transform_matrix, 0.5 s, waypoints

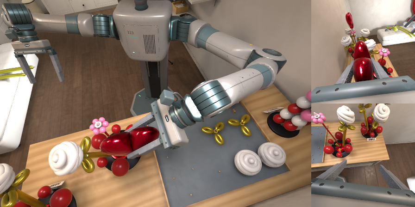R 476 -378 396, 49 9 -87, 18 -98 0, 128. L 726 98 455, 35 -76 -55, -91 -42 0, 59. Base. Camera 832 217 882, -51 -13 -85, -16 99 -6
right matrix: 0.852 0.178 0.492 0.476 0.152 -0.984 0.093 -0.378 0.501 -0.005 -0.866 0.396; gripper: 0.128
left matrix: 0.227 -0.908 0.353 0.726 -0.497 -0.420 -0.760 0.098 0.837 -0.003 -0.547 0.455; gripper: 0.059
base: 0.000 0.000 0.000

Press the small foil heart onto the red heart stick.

right matrix: 0.855 0.178 0.487 0.475 0.153 -0.984 0.092 -0.379 0.496 -0.004 -0.868 0.396
left matrix: 0.223 -0.911 0.347 0.674 -0.494 -0.412 -0.766 -0.021 0.841 -0.001 -0.542 0.497; gripper: 0.053
